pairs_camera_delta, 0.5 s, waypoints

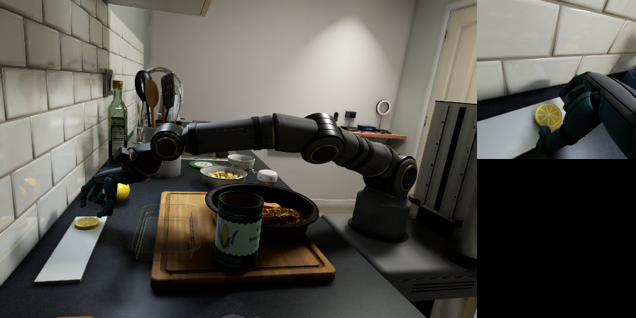R -301 107 618, -39 90 -20, -80 -21 57, 35, tips 13 7 94, 13 73 95, 5 37 62. Base. Camera 314, 9 -97 -24

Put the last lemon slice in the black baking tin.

position x=-5 y=+12 z=+1 rotation rx=+0.0 ry=+0.6 rz=+0.5 grip=-1 thumb thumb_x=+1 thumb_y=+0 thumb_z=-1 index index_x=+0 index_y=+0 index_z=+0 middle middle_x=+0 middle_y=+0 middle_z=-1 | base forward=+0 left=+0 turn_left=+0.0
